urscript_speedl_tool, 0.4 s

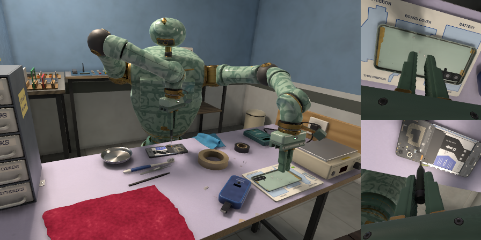R -19 324 820, -1 100 0, -60 -1 -80, 11. L 353 366 608, 4 99 -11, -88 -2 -47, 12. Base. Camera 419, 2 34 94, 100 -5 0

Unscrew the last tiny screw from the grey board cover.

speedl(in_tool([-0.001, -0.001, -0.005, 0.00, 0.00, 0.00]), a=5) # right
rq_move(255) # right
speedl(in_tool([0.000, 0.000, 0.000, 0.00, 0.00, 0.00]), a=5) # left
rq_move(227) # left
set_base([0.000, 0.000, 0.000])
